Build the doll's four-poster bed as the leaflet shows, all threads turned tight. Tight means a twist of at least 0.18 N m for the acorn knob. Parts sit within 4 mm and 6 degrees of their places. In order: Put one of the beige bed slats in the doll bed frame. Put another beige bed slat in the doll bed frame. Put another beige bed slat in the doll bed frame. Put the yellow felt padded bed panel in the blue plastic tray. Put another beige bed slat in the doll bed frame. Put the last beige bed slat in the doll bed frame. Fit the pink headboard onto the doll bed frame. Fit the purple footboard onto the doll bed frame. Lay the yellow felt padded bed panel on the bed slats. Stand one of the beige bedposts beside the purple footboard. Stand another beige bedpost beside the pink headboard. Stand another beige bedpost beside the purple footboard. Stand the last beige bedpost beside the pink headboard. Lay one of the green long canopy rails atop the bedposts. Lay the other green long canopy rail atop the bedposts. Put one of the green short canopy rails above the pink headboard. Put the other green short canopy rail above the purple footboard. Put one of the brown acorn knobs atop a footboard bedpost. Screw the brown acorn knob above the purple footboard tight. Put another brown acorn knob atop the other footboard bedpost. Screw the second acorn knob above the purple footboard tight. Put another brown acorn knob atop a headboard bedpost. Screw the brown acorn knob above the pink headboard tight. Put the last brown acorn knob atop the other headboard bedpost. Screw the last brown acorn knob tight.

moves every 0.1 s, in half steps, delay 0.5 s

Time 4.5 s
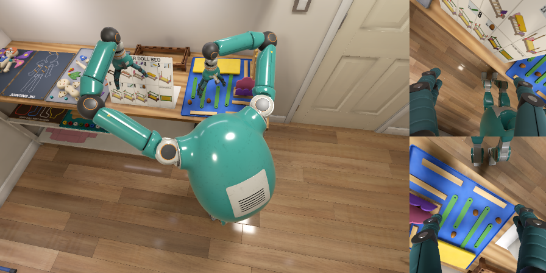C560 R498706442501600500411500455126t500425646i512574647m488574647e566662472 L399684441500600500589500545126t500575645i512426647m488426647e388648371

hold
R500496500 L500496500
R500484500e493504507 L500484498e493504507
R500470498502500500500e487500509 L502468498e489500509
R500460498e488486505 L500458500502500500500e491488509
R500450500e492476501 L500448498e497480510
R500446500e492472499 L500444498e501474510
R500452500502500502500e496470496 L502452500500500502500e503470508
R500458500e500466496 L502456500e504466502
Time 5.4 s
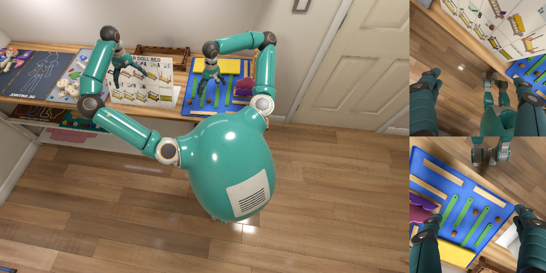C560 R498703442500600500411500455126t500425646i512574647m488574647e564662473 L399680441500600500589500545126t500575645i512426647m488426647e387648372

R502458498e501464494 L500456498e504464500
R502454498e501460492 L502452498502500500500e506460499
R500454498e501458490 L502454500e508460499
R500460500e503462490 L500460500e508462497
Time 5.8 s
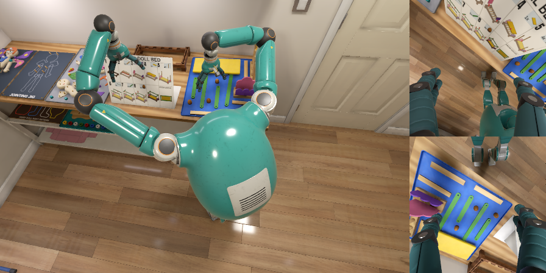C560 R498691442500600501411500455126t500425646i512574647m488574647e563656473 L399669441500600501589500545126t500575645i512426647m488426647e387642374

R500460500502500500500e505460487 L500460500e510460497
R500456500e506456483 L500454500e514456497
R500456500e508458481 L500456500e518456498
R500462500e508466481 L500464502e520462500
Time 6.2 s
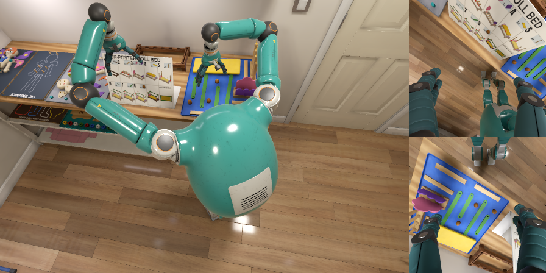C560 R498681442499600501411500455126t500425646i512574647m488574647e563648471 L399658440499600502589500545126t500575645i512426647m488426647e388634374

R500474502498500498500e508476479 L498478504498500500500e520470500
R498488504e508486481 L497492506e520478500
R499502506498500498500e503502492 L497508506498500498500e511496505
R498508504 L496514504
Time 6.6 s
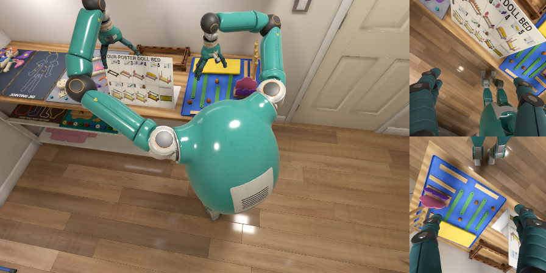C560 R498672442499600502411500455126t500425646i512574647m488574647e565638468 L399649440499600502589500545126t500575645i512426647m488426647e391624373

hold
R500492498
hold
E502500
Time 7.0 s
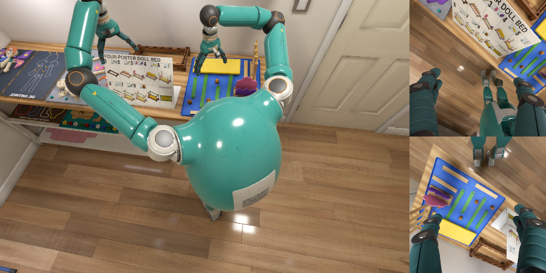C560 R498669442500600500410500455126t500425646i512574647m488574647e566635464 L399646441500600501589500545126t500575645i512426647m488426647e395620374

E516504
L500498502 E542511
E576519
E607526
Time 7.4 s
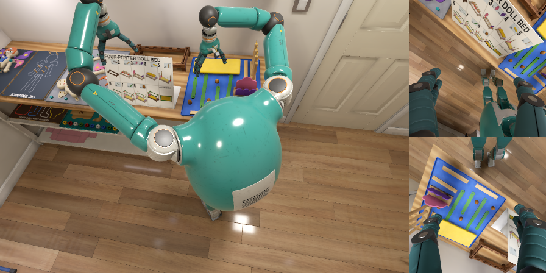C560 R498669442501600500410501455126t500425646i512574647m488574647e565636465 L398647441500600500589500545126t500575645i512426647m488426647e394621374

E630532
E642535
E642535
E629532
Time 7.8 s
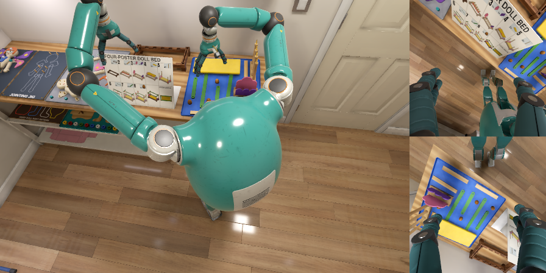C560 R498669442501600500410501455126t500425646i512574647m488574647e565636464 L398647442500600500589500545126t500575645i512426647m488426647e395621374

E605526
E571518
hold
hold
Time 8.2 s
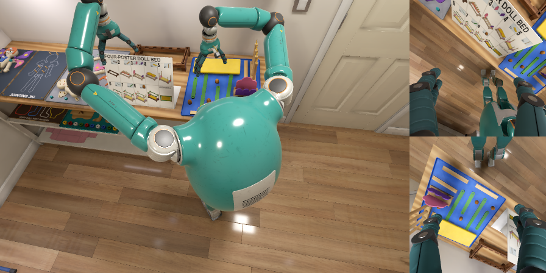C560 R498669442501600500410501455126t500425646i512574647m488574647e565636464 L399647442500600500589500545126t500575645i512426647m488426647e395621374

hold
hold
hold
hold
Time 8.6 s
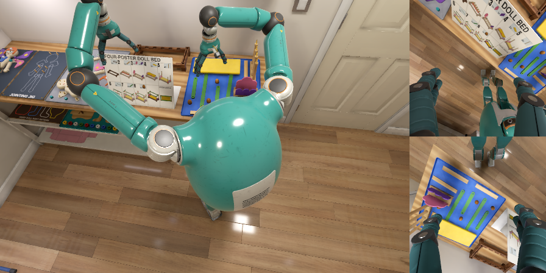C560 R498669442501600500410501455126t500425646i512574647m488574647e565636464 L399647442500600500589500545126t500575645i512426647m488426647e395621374

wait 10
L512524504500508500500t500492500i500509500m500509500e497500495
L524550508498516501500t500488500i500512500m500512500e495500492
L536576513498522501500t500488500i500511500m500511500e493506493
L543592516500526500500t500491499i500511499m500511499
L542586514500526500500t500493500i500511500m500511500
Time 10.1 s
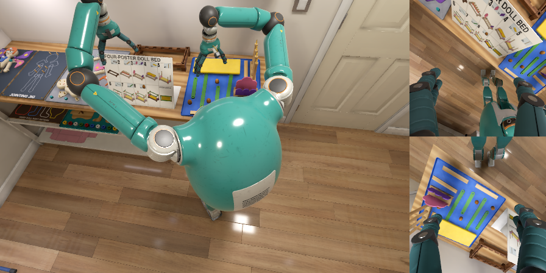C560 R498669442501600500410501455126t500425646i512574647m488574647e565636464 L399647442500600500589500545126t500575645i512426647m488426647e395621374

L534572512500522500500t500494500i500511500m500511500
L519538507t500494500i500512500m500512500
Lt500493500i500512500m500512500
L500500500t500493500i500512500m500512500
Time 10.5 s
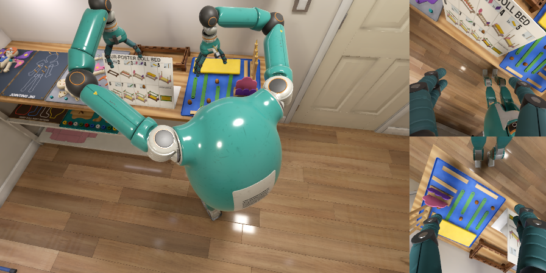C560 R498669442501600500410501455126t500425646i512574647m488574647e565636464 L405659444499600500594501533108t500563646i512438647m488438647e393623373

Lt500492500i500512500m500512500
Lt500492500i500512500m500512500
Lt500491500i500512500m500512500 B500501497
Lt500491500i500512500m500512500 B500503491
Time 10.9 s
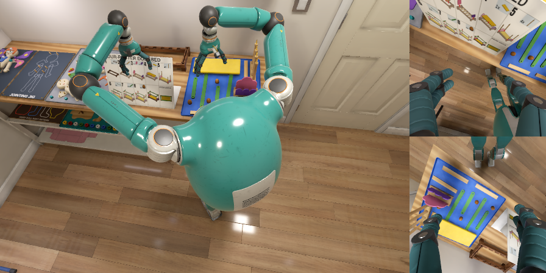C560 R498669442501600500410501455126t500425646i512574647m488574647e565636464 L410672446499600500598501521087t500556646i512451647m488451647e392627375

Lt500491500i500511500m500511500 B499506484
Lt500489500i500505500m500505500 B499509477
Lt500488500i500504500m500504500 B498512470
Lt500488500 B498515463
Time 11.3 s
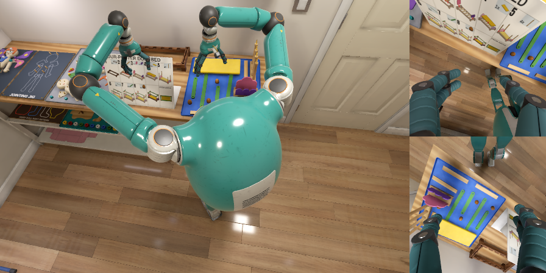C560 R498669442501600500410501456126t500425646i512574647m488574647e566636464 L411672446499600500598501521062t500546646i512467647m488467647e392627375

Lt500498499i500503499m500503499 B498517456
Lt500489496i500510497m500510497 B498519450
Lt500498500i500501500m500501500 B498521445
Lt500487497i500507498m500507498 B498523440
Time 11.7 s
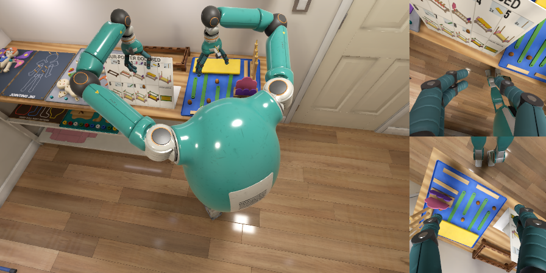C560 R501669441501600500408501460126t500425646i512574647m488574647e570636459 L413672450499600500599501516043t500535646i512476647m488476647e391627381

Lt500502502i500496502m500496502 B498525435
Lt500500501i500496501m500496501 B498527430
B498528426
B498530423
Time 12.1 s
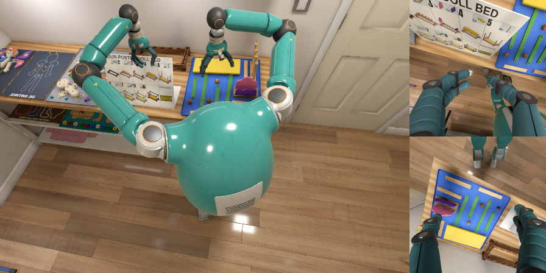C560 R507669438501600500404501474126t500425646i512574647m488574647e578636445 L421672459499600500600501502027t500525644i512481645m488481645e390627395

L500500500 B498531421
B498531419
B498531417
B498532416
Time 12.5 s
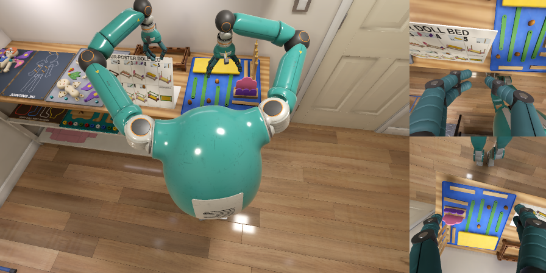C560 R515669432501600500400501494126t500425646i512574647m488574647e586636424 L435672469499600500598501482027t500523645i512479646m488479646e391627414

B498533416
B498532417
B498531418
B498531420
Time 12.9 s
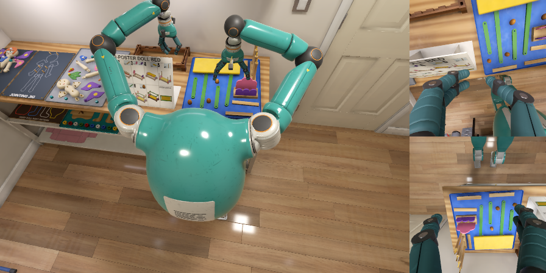C560 R523669422500600500402501521126t500425646i512574647m488574647e589636397 L456671479499600500590501456029t500523645i512477647m488477647e398627435

B498530422
B498529425
B498527428
B497526433
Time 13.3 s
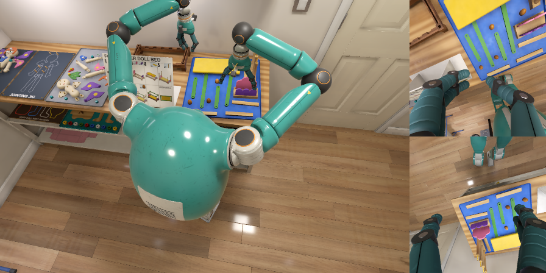C560 R527669412500600500409501542126t500425646i512574647m488574647e586636370 L475671483500600500578501437029t500523645i512477647m488477647e411627455

B498524438
B498522443
B498520448
B498517454
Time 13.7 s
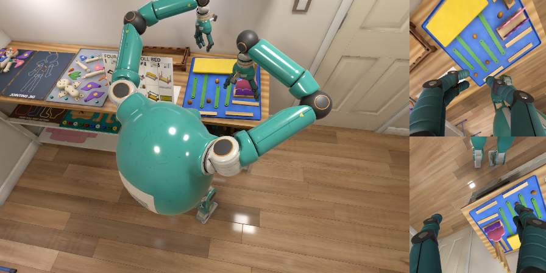C560 R530669401500600500422501562126t500425646i512574647m488574647e577636347 L496672482500600500561501421029t500523645i512477647m488477647e426627470

B498515460
B499512467
B499510474
B499507481
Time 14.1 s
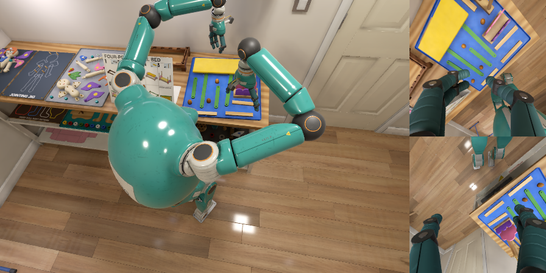C560 R530669392500600499434501575126t500425646i512574647m488574647e567636331 L511672478500600501545501411029t500523645i512477647m488477647e440627478

B499505488
hold
hold
hold
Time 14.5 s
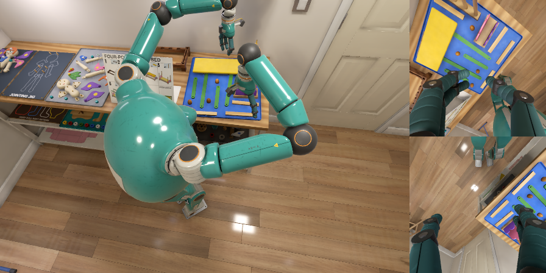C560 R529669387500600499443501582126t500425646i512574647m488574647e560636322 L520671474500600501535501406029t500523645i512477647m488477647e448627482

hold
hold
hold
R510504471500506500500e498486459 L505528487500504500500
